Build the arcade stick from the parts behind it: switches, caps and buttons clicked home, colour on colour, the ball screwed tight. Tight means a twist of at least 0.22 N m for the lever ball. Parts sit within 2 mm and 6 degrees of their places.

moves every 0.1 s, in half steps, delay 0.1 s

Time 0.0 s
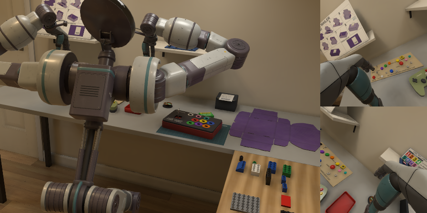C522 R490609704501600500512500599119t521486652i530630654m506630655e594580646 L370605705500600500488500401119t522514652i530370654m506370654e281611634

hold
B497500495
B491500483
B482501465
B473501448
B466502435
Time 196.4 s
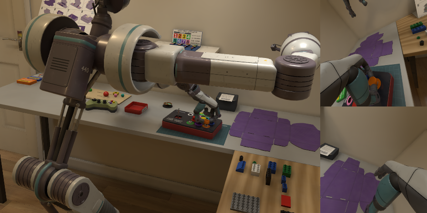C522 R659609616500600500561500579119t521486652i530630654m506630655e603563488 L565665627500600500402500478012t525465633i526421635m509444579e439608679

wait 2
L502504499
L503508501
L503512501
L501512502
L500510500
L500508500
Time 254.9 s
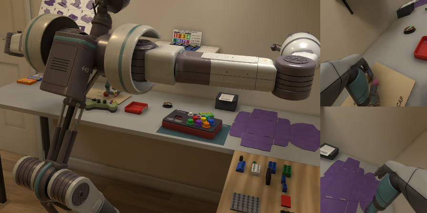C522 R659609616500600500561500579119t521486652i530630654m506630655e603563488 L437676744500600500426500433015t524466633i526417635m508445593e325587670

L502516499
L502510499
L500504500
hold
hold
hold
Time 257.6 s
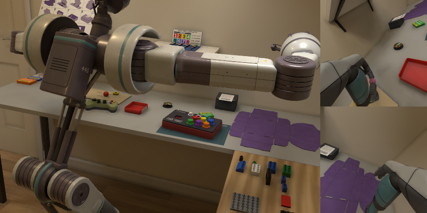C522 R659609616500600500561500579119t521486652i530630654m506630655e603563488 L457661730500600500422500438005t524461633i527427635m508445580e330585674

L597502430500508500500
L600500431500508500500e566520532
L600500431500508500500e571518532
L600498431500508500500e575518531
L597502430500508500500e580526527
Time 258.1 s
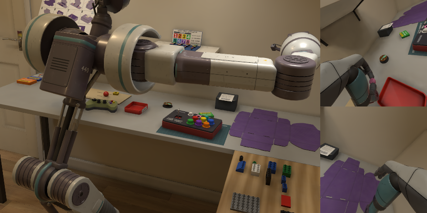C522 R659609616500600500561500579119t521486652i530630654m506630655e603563488 L482661713500600500418500443005t524461633i527427635m508445579e345591682

L600500431500508500500e584524526
L598500432500508500500e585524524
L600500431500508500500e591524522
L600500431500508500500e594522519
L599500429500508500500e597520516
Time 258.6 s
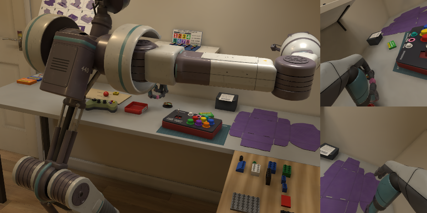C522 R659609616500600500561500579119t521486652i530630654m506630655e603563488 L504661697500600500415500448005t524461633i527427635m508445579e367597688

L597500430502508499500e600520511
L597500430502508499500e600520506
L598500432500508500500e603518501
L600498431499508498500e604516497
L598500432499508498500e605514492
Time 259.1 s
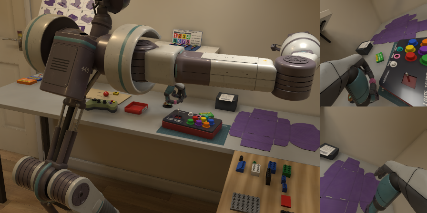C522 R659609616500600500561500579119t521486652i530630654m506630655e603563488 L531661678499600500411499455005t524461633i527427635m508445579e392602690

L598502432502508499500e605514488
L596504432502508499500e604512484
L587510437500506500500e595514481
L570520449500506500500e576518481
L548526466e549518483
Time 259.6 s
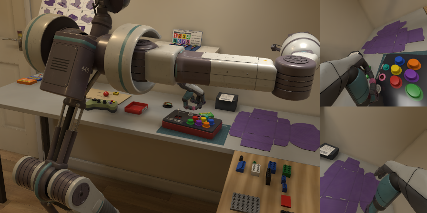C522 R659609616500600500561500579119t521486652i530630654m506630655e603563488 L554663661499600500408499460005t524461633i527427635m508445579e418605687

L526526483
L509518495
hold
hold
hold
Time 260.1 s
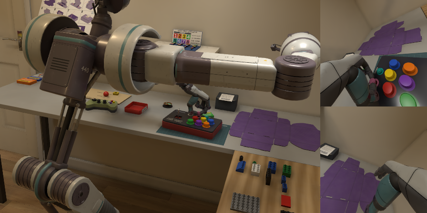C522 R659609616500600500561500579119t521486652i530630654m506630655e603563488 L559667658499600500408500461005t524461633i527427635m508445579e425608684

hold
hold
L500500500
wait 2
L502506499
L504510501
L503512501
L503508501
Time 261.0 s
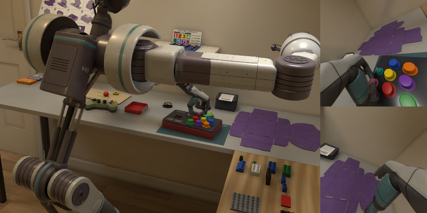C522 R659609616500600500561500579119t521486652i530630654m506630655e603563488 L559669658500600500408500461005t524461633i527427635m508445579e425609684

L500508500
L499506498
hold
L500502500
hold
hold
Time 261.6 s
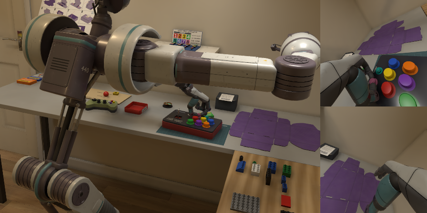C522 R659609616500600500561500579119t521486652i530630654m506630655e603563488 L559670658500600500408500461005t524461633i527427635m508445579e425610683

hold
Lt501495498i501505498
Lt500501500i500501500
Li500499500
hold
Lt500501500i500499500
Li500499500
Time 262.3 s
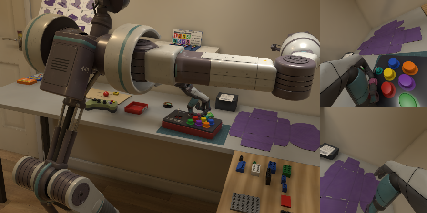C522 R659609616500600500561500579119t521486652i530630654m506630655e603563488 L559670658500600500408500461007t524463633i527426635m508445579e425610683

Lt500505500i499495500m500500501
Lt500505500i499492500m500501506
Li498491501m500502509
Lt500499500i499493501m500501509
Lt500497500i499495501m500500507
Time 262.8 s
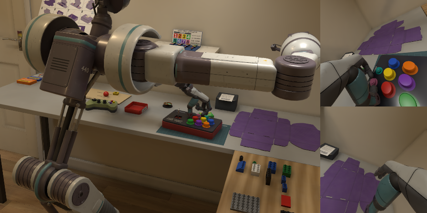C522 R659609616500600500561500579119t521486652i530630654m506630655e603563488 L559670658500600500408500461015t524468633i526420634m508446583e425610683

Li499497501m500499504
L500496500
L500484500i499499501m500499501
L493476498i500500501m500500501
L479476492i500503500
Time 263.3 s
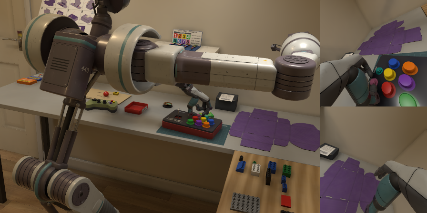C522 R659609616500600500561500579119t521486652i530630654m506630655e603563488 L559669658500600500408500461015t524466633i525415635m508446592e425609683

L471484488
L474494491e480494508
L484500495i500501500
Li500501500
hold
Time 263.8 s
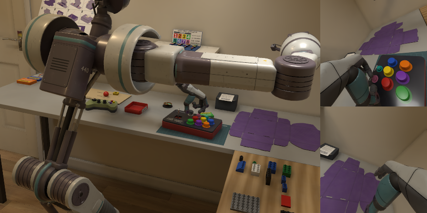C522 R659609616500600500561500579119t521486652i530630654m506630655e603563488 L554665656500600500408500461014t524466633i526417635m508446593e421608685

hold
hold
hold
L500506500
L500514500
L500526500
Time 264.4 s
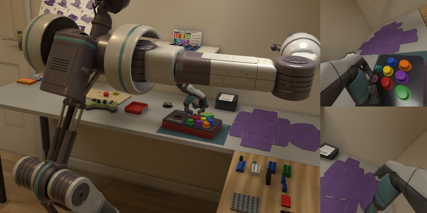C522 R659609616500600500561500579119t521486652i530630654m506630655e603563488 L554666656500600500408500461013t524465633i526418635m508446593e421608685

L500534500
L498536501
L496538499
Li499497505
hold
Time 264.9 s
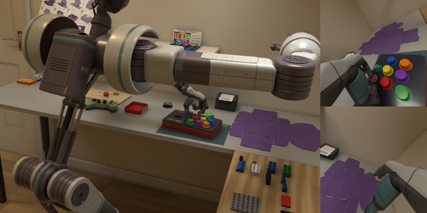C522 R658609615500600500561500579119t521486652i530630654m506630655e603563488 L554668656502600501408502461012t524465633i527420631m508446593e421610684

Li498496507
Li498495508
Li498495508
L495528497t500505500i497488508
L495518497t500508500i497483507
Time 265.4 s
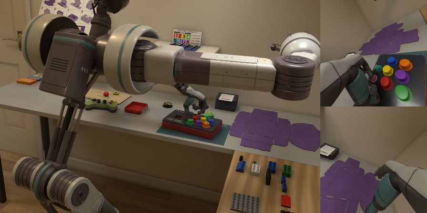C522 R658609615500600500561500579119t521486652i530630654m506630655e603563488 L554668656503600501408503461012t524466633i526420632m508446593e420611684

L494492500i496481507e504482507
L491458505500496506500i497481507e502466512
L476434522499490504500i497484505e487456519
L450428541499484503500i500501498e457458522
L425448561501482502500i501509496e429468522
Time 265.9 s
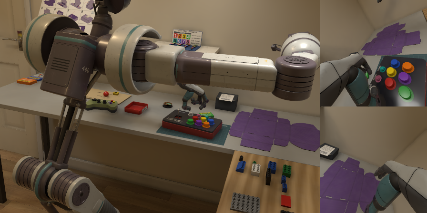C522 R659609616500600500561500579119t521486652i530630654m506630655e603563488 L551659658501600500410501457030t524473633i523399640m508446593e419606686

L411468572500480500500i502510496e411478517
L405488578498480501500e403488512
L406498580499478503500e402490508
L407500577501480502500e404490503
L406502575501480502500e406486500
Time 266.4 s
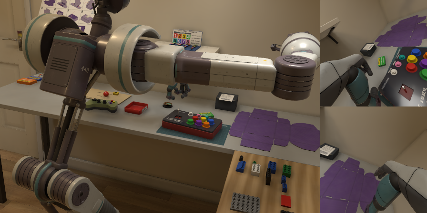C522 R659609616500600500561500579119t521486652i530630654m506630655e603563488 L529653677500600500418500442025t524473633i525410636m508446593e397601690

L405502578500480500500e404488494
L405500578500478500500e407488491
L405500578500478500500e410486488
L405502578501478502500e414484487
L405500578501480502500e416484485
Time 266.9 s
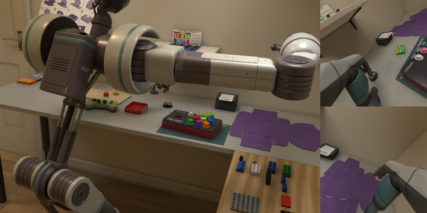C522 R659609616500600500561500579119t521486652i530630654m506630655e603563488 L505653696501600500430500428025t524473633i525410636m508446593e374598689

L407500577500480500500e419484481
L405500578500480500500e422482478
L405500578500480500500e428482477
L405502578500478500500e434482477
L405502578500478500500e436482476
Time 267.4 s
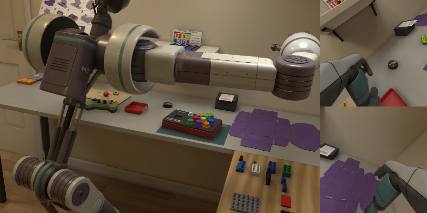C522 R659609616500600500561500579119t521486652i530630654m506630655e603563488 L484653714500600500442500419025t524473633i525410636m508446593e353593684

L407500577500480500500e442482476
L407500577500480500500e444482476
L405500578500478500500e449482476
L405500578500478500500
L405504578501480502500
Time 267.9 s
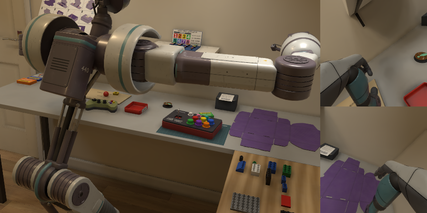C522 R659609616500600500561500579119t521486652i530630654m506630655e603563488 L458653735501600500460500408025t524473633i525410636m508446593e338589679

L407508577501480502500
L413524571500480500500e471496482
L424550564500480500500e481502487
L440570548503482501500
L463576530503484501500
